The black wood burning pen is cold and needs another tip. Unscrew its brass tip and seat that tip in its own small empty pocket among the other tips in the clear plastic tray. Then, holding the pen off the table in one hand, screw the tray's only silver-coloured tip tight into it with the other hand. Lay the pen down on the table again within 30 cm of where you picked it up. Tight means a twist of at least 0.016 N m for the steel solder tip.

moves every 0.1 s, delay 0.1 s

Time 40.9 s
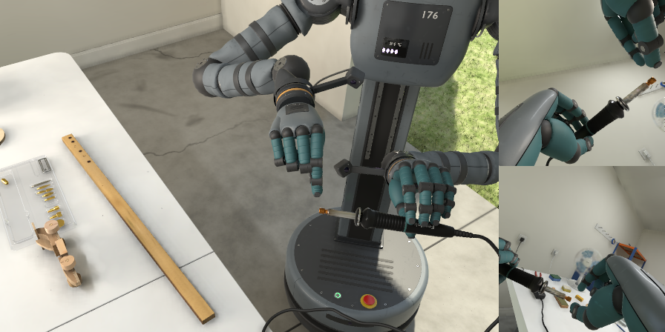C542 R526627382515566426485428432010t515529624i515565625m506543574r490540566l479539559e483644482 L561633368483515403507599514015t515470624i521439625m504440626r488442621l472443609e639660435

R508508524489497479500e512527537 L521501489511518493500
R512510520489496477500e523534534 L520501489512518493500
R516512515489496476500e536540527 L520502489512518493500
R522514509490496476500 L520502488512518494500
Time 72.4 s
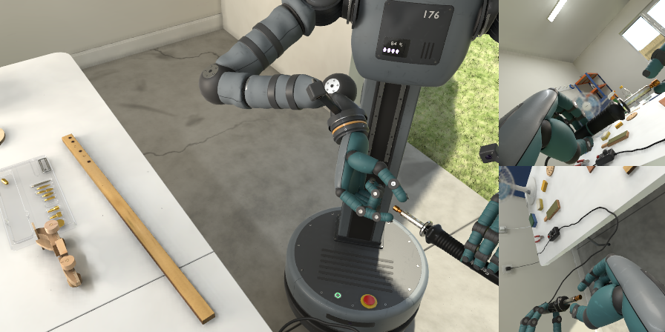C542 R555638382564500423448574457011t514529625i515565626m507543570r490541563l478539556e487638466 L578637357442557442546582535016t514470624i520440625m504440625r488441621l472443609e672629430

R492500511l501499502
R492500510502500497500r500500501l500500502
R495500506514500483500m500500501
R499500503527500468500
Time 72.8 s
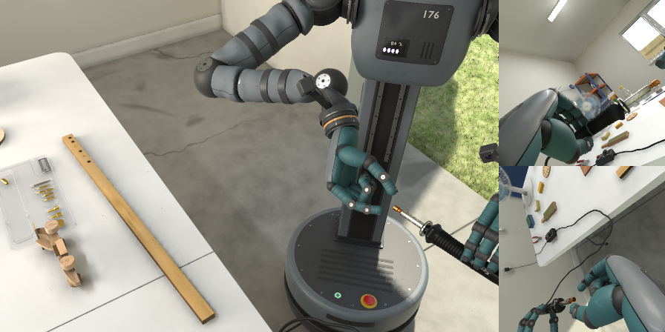C542 R552639386564500423457583465011t514529625i515565625m506543574r490540566l479538559e484636470 L578637357442557442546582535016t514470624i520440625m504440625r488441621l472443609e672629430

R500499501533500461500
R501499501534500460500
R501499502533500460500
R501499502533500459500
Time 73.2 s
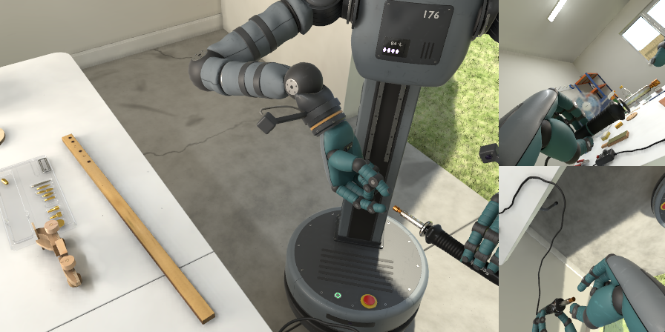C542 R552639386564501423515598513010t514529625i515565625m506543574r490540566l478539559e482633470 L578637357442557442546582535016t514470624i520440625m504440625r488441621l472443609e672629430

R501499502534500459500 Lt503480494i500511496
R501500502534499459500
R501500502533500459500
R502499502533500460500
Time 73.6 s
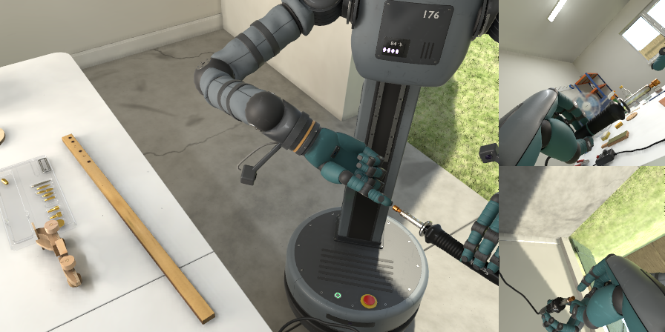C542 R552639386564501423561561551010t514529625i515565625m506543574r490540566l478539559e485637470 L578637357442557442546582535016t515470624i521440625m504440625r488441621l472443609e672629430

R502499502533500460500
R501499502533500460500
R501499502533500460500
R501499502533500459500
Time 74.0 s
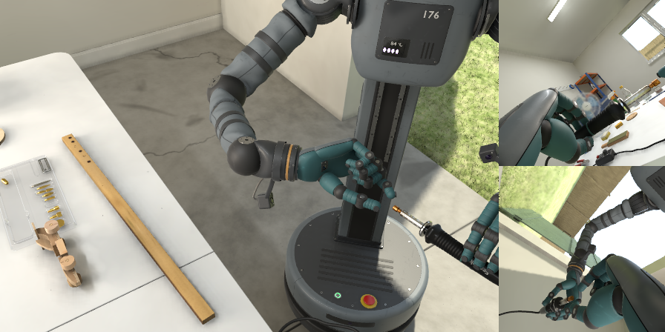C542 R552639386564501423575475562010t514529625i515565625m506543574r490540566l478539559e492649471 L578637357442557442546582535016t515470624i521440625m504440625r488441621l472443609e672629430

R501499501533501459500
R500499501533501460500
R500499501532501460500
R500499501532501460500
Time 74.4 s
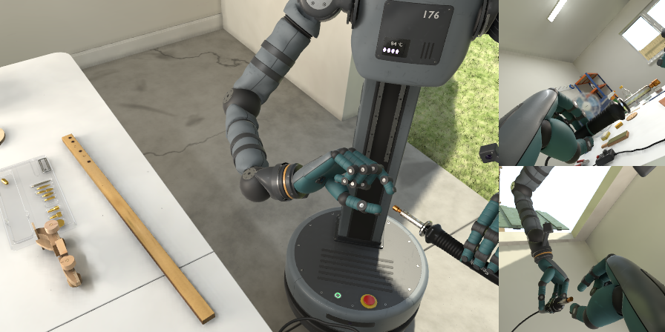C542 R552639386564501423545418536010t514529625i515565625m506543574r490540566l478539559e498657475 L578637357442557442546582535016t515470624i521440625m504440625r488441621l472443609e672629430

R500499501533500460500
R501500502533500460500
R500500502533501460500
R500499501533501461500
